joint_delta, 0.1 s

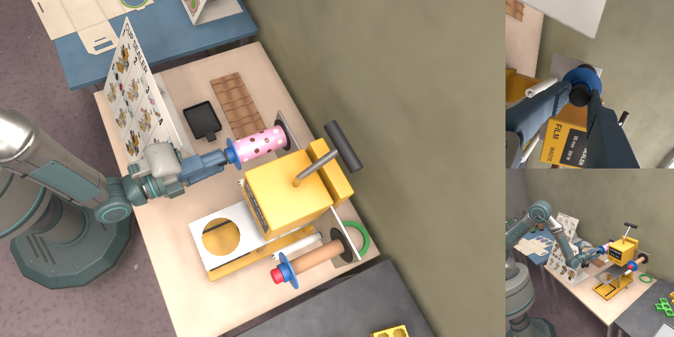R joints 53 45 117 136 77 -79, 554 -426 1049, 98 -19 0, 0 2 100, 31. Torso joints 210. Base. Camera 394 -692 1763, 27 26 -93, 80 -59 7

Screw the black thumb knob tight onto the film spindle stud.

R504508488496500799494 B500500500
